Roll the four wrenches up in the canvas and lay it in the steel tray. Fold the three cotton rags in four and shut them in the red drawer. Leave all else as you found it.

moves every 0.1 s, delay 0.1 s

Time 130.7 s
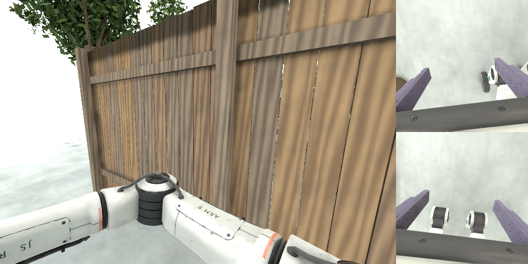C510 R421608275500600500557500582128e479546322 L382600200500600500557500582128e414514134 E445510

B528500500
B531500500
B534500500
B537500501
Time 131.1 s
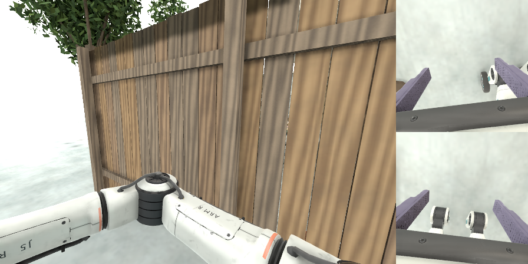C510 R421607275500600500557500582128e479546323 L382600200500600500557500582128e414514134 E445510

B540500501
B543500500
B545500500
B548500500
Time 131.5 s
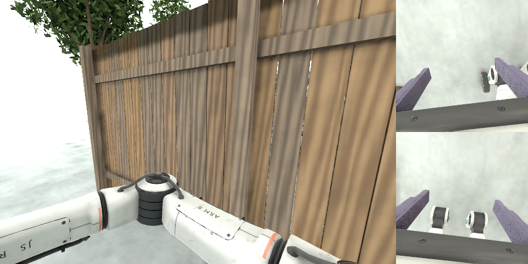C510 R421608275500600500557500582128e479546322 L382600200500600500557500582128e414514134 E445510

B551500500
B553500500
B555500501
B558500501
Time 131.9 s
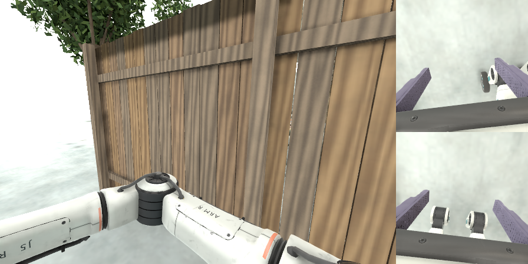C510 R421608275500600500557500582128e479546323 L382600200500600500557500582128e414514134 E445510

B560500500
B562500500
B564500501
B566500501
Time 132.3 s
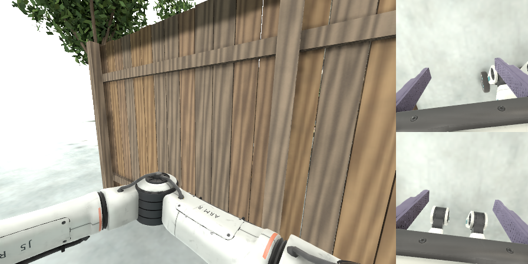C510 R421608275500600500557500582128e479546323 L382600200500600500557500582128e414514134 E445510

B567500500
B569500500
B570500501
B571500501
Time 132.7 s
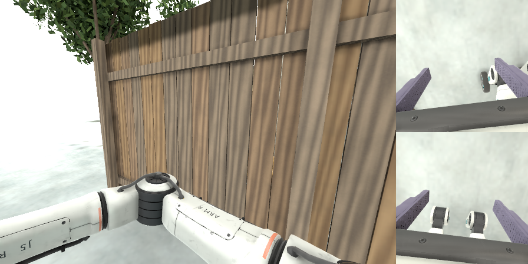C510 R421608275500600500557500582128e479546322 L382600200500600500557500582128e414514134 E445510

B572500500
B574500500
B575500500
B575500501
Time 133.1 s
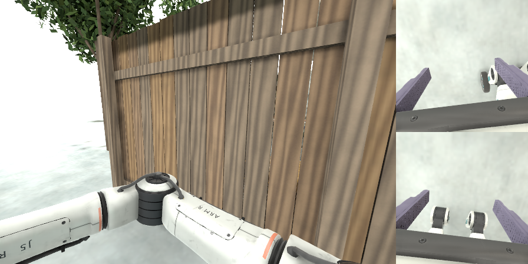C510 R421608275500600500557500582128e479546322 L382600200500600500557500582128e414514134 E445510

B575500501
B575500501
B576500500
B576500500
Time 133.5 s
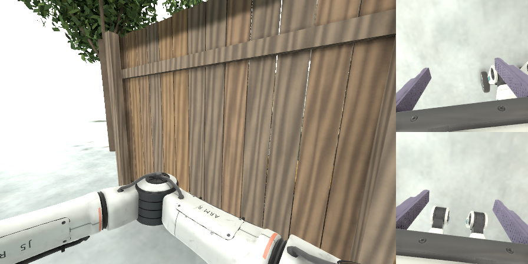C510 R421608275500600500557500582128e479546322 L382600200500600500557500582128e414514134 E445510

B576500500
B575500501
B575501501
B575500500
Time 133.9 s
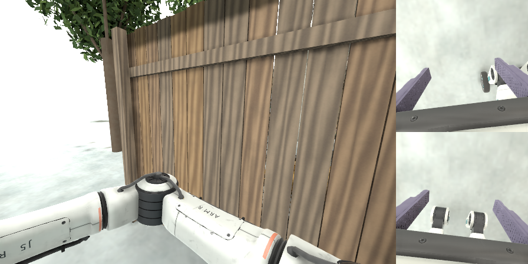C510 R421608275500600500557500582128e483546320 L382600200500600500557500582128e417514132 E445510

B574500500
B573500501
B572500501
B570500500
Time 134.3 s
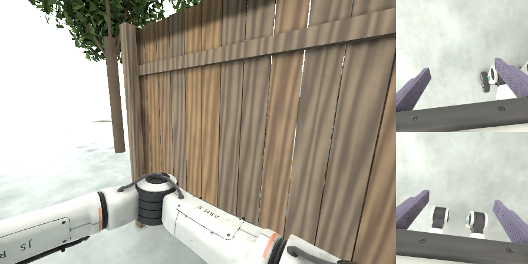C510 R421608275500600500557500582128e479546323 L382600200500600500557500582128e414514134 E445510

B569500500
B568500501
B566500501
B564500500
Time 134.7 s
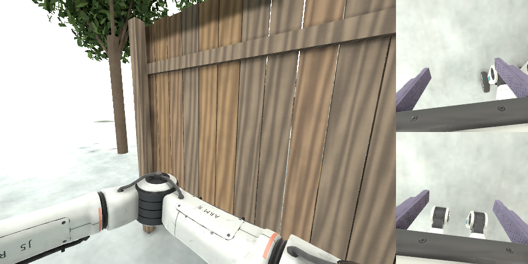C510 R421608275500600500557500582128e479546322 L382600200500600500557500582128e414514134 E445510

B563500500
B561500500
B559500501
B556500501
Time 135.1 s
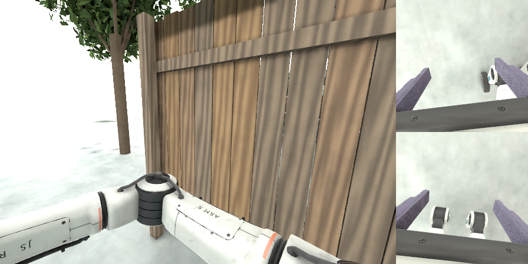C510 R421608275500600500557500582128e479546322 L382600200500600500557500582128e414514134 E445510

B554500500
B552500500
B549500500
B546500500
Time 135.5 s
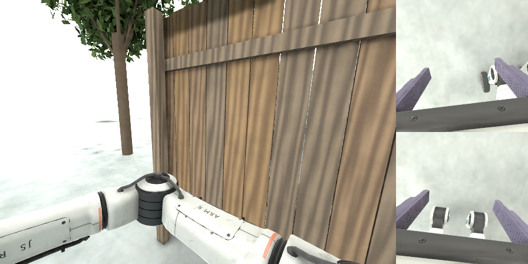C510 R421608275500600500557500582128e479546322 L382600200500600500557500582128e414514134 E445510

B544500500
B541500501
B538500501
B535500500
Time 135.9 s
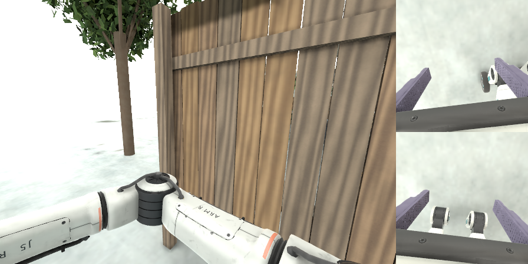C510 R421608275500600500557500582128e479546322 L382600200500600500557500582128e414514134 E445510

B532500500
B529500500
B526500500
B522500500
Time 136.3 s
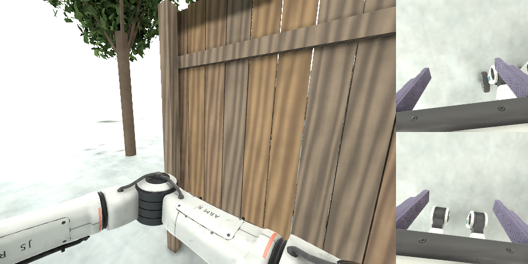C510 R421608275500600500557500582128e480546322 L382600200500600500557500582128e415514133 E445510

B519500500
B516500500
B513500500
B509500500
